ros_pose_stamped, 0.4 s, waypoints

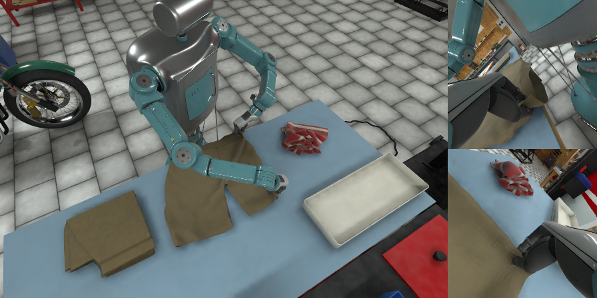R 635 -176 34, -6 -10 -99, 50 86 -11, 3, tips 16 31 124, 21 50 125, 3 48 126. L 349 11 30, -6 -15 -99, 39 91 -16, 0, tips 15 -34 125, 22 -48 125, 4 -50 124. Base. Camera 737 -659 956, -35 48 -81, 83 56 -2
right_pose: {position: {x: 0.6353, y: -0.1758, z: 0.0340}, orientation: {x: -0.258, y: -0.965, z: 0.055, w: 0.017}}
right_gripper: {position: 0.0026}
right_thumb: {thumb_x: 0.0160, thumb_y: 0.0314, thumb_z: 0.1243}
right_index: {index_x: 0.0206, index_y: 0.0496, index_z: 0.1254}
right_middle: {middle_x: 0.0033, middle_y: 0.0483, middle_z: 0.1262}
left_pose: {position: {x: 0.3486, y: 0.0113, z: 0.0302}, orientation: {x: -0.199, y: -0.977, z: 0.080, w: 0.016}}
left_gripper: {position: 0.0002}
left_thumb: {thumb_x: 0.0154, thumb_y: -0.0338, thumb_z: 0.1249}
left_index: {index_x: 0.0216, index_y: -0.0483, index_z: 0.1250}
left_middle: {middle_x: 0.0038, middle_y: -0.0497, middle_z: 0.1242}
base: {forward: 0.0000, left: 0.0000, turn_left: 0.000}

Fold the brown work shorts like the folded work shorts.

right_pose: {position: {x: 0.6344, y: -0.1910, z: 0.0910}, orientation: {x: -0.258, y: -0.966, z: 0.034, w: 0.010}}
right_gripper: {position: 0.0004}
right_thumb: {thumb_x: 0.0187, thumb_y: 0.0609, thumb_z: 0.1121}
right_index: {index_x: 0.0188, index_y: 0.0302, index_z: 0.1158}
right_middle: {middle_x: 0.0053, middle_y: 0.0376, middle_z: 0.1198}
left_pose: {position: {x: 0.3418, y: 0.0054, z: 0.0722}, orientation: {x: -0.199, y: -0.977, z: 0.070, w: 0.018}}
left_gripper: {position: 0.0000}
left_thumb: {thumb_x: 0.0189, thumb_y: -0.0651, thumb_z: 0.1114}
left_index: {index_x: 0.0183, index_y: -0.0285, index_z: 0.1147}
left_middle: {middle_x: 0.0047, middle_y: -0.0422, middle_z: 0.1199}
base: {forward: 0.0000, left: 0.0001, turn_left: 0.000}
